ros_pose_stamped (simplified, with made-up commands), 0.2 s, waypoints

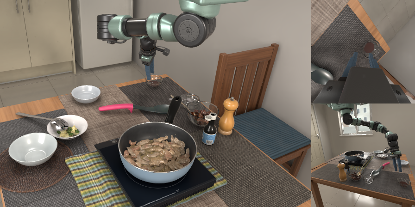R 538 -158 91, 22 -26 -94, 60 -72 34, 35. Camera -597 523 757, 72 -46 -53, -50 -86 7
pose: {position: {x: 0.5380, y: -0.1575, z: 0.0913}, orientation: {x: 0.925, y: 0.337, z: 0.061, w: 0.164}}
gripper: {position: 0.0350}

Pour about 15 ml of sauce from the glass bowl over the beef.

pose: {position: {x: 0.5405, y: -0.1593, z: 0.0833}, orientation: {x: 0.925, y: 0.337, z: 0.061, w: 0.164}}
